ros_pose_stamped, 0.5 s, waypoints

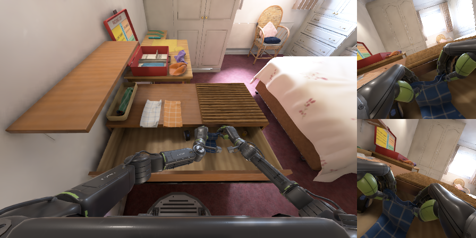R 531 -271 646, 49 39 -78, 85 1 53, 0, tips 15 40 123, 21 55 125, 4 56 125, -13 55 121, -28 52 109. L 530 -184 645, 48 -38 -79, -85 -1 -52, 0, tips 16 -43 122, 22 -57 125, 4 -57 124, -12 -52 122, -27 -54 109. Base. Head 0 50. Camera 99 -3 1308, 64 0 -77, 0 -100 0
right_pose: {position: {x: 0.5309, y: -0.2708, z: 0.6460}, orientation: {x: 0.626, y: 0.707, z: 0.323, w: 0.057}}
right_gripper: {position: 0.0001}
right_thumb: {thumb_x: 0.0154, thumb_y: 0.0404, thumb_z: 0.1235}
right_index: {index_x: 0.0209, index_y: 0.0553, index_z: 0.1250}
right_middle: {middle_x: 0.0037, middle_y: 0.0557, middle_z: 0.1251}
right_ring: {ring_x: -0.0125, ring_y: 0.0549, ring_z: 0.1209}
right_little: {little_x: -0.0277, little_y: 0.0524, little_z: 0.1092}
left_pose: {position: {x: 0.5301, y: -0.1836, z: 0.6445}, orientation: {x: -0.633, y: 0.703, z: -0.319, w: 0.056}}
left_gripper: {position: 0.0000}
left_thumb: {thumb_x: 0.0162, thumb_y: -0.0428, thumb_z: 0.1225}
left_index: {index_x: 0.0215, index_y: -0.0569, index_z: 0.1252}
left_middle: {middle_x: 0.0035, middle_y: -0.0568, middle_z: 0.1244}
left_ring: {ring_x: -0.0124, ring_y: -0.0524, ring_z: 0.1220}
left_little: {little_x: -0.0270, little_y: -0.0542, little_z: 0.1094}
base: {forward: 0.0000, left: 0.0000, turn_left: 0.000}
head: {pan: 0.000, tilt: 0.873}

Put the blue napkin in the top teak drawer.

right_pose: {position: {x: 0.5316, y: -0.2713, z: 0.6289}, orientation: {x: 0.630, y: 0.709, z: 0.313, w: 0.049}}
right_gripper: {position: 0.0000}
right_thumb: {thumb_x: 0.0155, thumb_y: 0.0464, thumb_z: 0.1213}
right_index: {index_x: 0.0206, index_y: 0.0505, index_z: 0.1233}
right_middle: {middle_x: 0.0039, middle_y: 0.0532, middle_z: 0.1239}
right_ring: {ring_x: -0.0125, ring_y: 0.0547, ring_z: 0.1208}
right_little: {little_x: -0.0276, little_y: 0.0523, little_z: 0.1092}
left_pose: {position: {x: 0.5304, y: -0.1839, z: 0.6260}, orientation: {x: -0.636, y: 0.704, z: -0.313, w: 0.051}}
left_thumb: {thumb_x: 0.0177, thumb_y: -0.0575, thumb_z: 0.1164}
left_index: {index_x: 0.0206, index_y: -0.0464, index_z: 0.1208}
left_middle: {middle_x: 0.0039, middle_y: -0.0523, middle_z: 0.1224}
left_ring: {ring_x: -0.0124, ring_y: -0.0521, ring_z: 0.1219}
left_little: {little_x: -0.0271, little_y: -0.0541, little_z: 0.1094}
head: {pan: -0.002, tilt: 0.874}
